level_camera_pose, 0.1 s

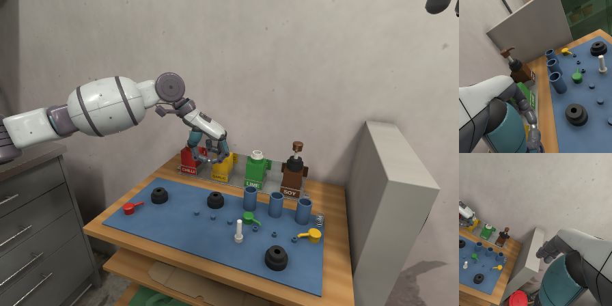R 174 -37 209, 0 100 0, 46 0 89, 119, tips 21 -14 152, 30 130 154, 6 130 155. L -54 371 681, 0 100 -1, -100 0 5, 1, tips 24 -42 133, 27 -71 135, 9 -55 81. Camera 472, 1 44 90, 100 -2 0
R544491302500600500546500589119t500500500i500500500m500500500 L487593420500600499400500505001t500500500i500500500m500500500

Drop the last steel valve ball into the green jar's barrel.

L499588423500600500400500493000t501497499i501503499
